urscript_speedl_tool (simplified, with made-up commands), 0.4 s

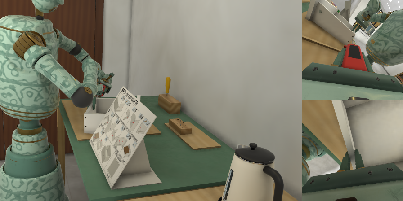R -273 548 1666, 2 100 -1, 100 -2 -1, 14. L -276 547 2003, -2 8 -100, -90 -44 -2, 42. Base. Camera 644, 2 28 96, 100 -7 0

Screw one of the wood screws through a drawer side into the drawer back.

right: speedl(in_tool([0.001, -0.006, 0.007, 0.00, 0.00, 0.00]), a=5)
right: rq_move(253)
left: speedl(in_tool([0.000, 0.000, 0.000, 0.00, 0.00, 0.00]), a=5)
left: rq_move(182)
set_base([0.000, 0.000, 0.000])
